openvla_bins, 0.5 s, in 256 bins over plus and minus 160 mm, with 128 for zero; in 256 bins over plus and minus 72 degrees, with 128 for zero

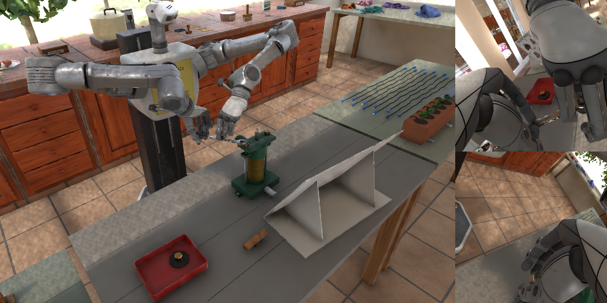R -95 -47 1062, 18 85 50, 40 -53 75, 17, tips 16 34 134, 25 68 135, 7 68 135, -11 43 71. L -23 -43 1029, -24 89 40, 24 -34 91, 0, tips 18 -39 122, 20 -62 124, 7 -49 68, -11 -46 61. Base. Camera 765, -3 -82 -57

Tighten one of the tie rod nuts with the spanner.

129 128 128 128 128 128 43 128 128 128 128 128 128 128 128 128 128 128 128 130 127 129 128 129 129 0 128 128 128 128 128 128 128 128 128 128 128 128 128 128 128
